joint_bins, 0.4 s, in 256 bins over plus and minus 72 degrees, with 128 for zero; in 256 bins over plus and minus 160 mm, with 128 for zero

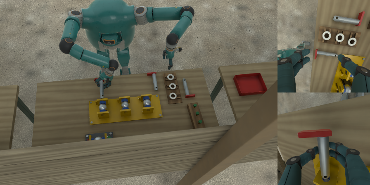R joints 123 37 -101 94 99 -90 -13, 480 -93 73, 5 -40 -91, 0 91 -41, 21, tips 0 -19 145, 12 18 146, -12 19 146. L joints 109 99 -74 110 -70 97 43, 421 371 203, 0 0 -100, 99 10 0, 74, tips 0 46 145, 12 -45 147, -12 -45 147. Torso joints 438. Base. Camera 1388 30 1558, -48 8 -87, 12 99 2

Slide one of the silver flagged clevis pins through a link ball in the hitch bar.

126 127 129 120 127 129 122 12 128 128 128 128 128 128 128 128 128 128 128 128 128 128 128 128 150 128 128 128 128 128 128 128 128 128 128 128 128 128
